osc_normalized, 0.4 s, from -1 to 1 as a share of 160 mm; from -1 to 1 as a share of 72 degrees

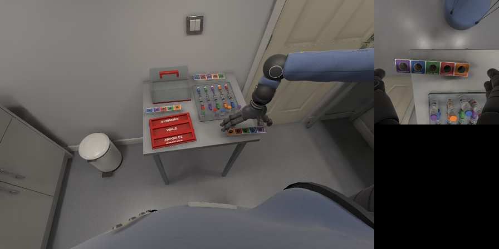R 549 -379 909, 0 1 -100, 7 100 1, 152, tips 0 -119 157, 15 118 160, -15 119 160. Base. Head -8 57. Camera 124 -19 1672, 53 -7 -84, -14 -99 -1

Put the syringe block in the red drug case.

[-0.004, -0.028, -0.034, 0.000, 0.000, 0.000, -1.00, 0.000, 0.000, 0.000, 0.000, 0.000, 0.000, 0.000, 0.000, 0.000, 0.000, 0.000, 0.000, 0.000, 0.000]
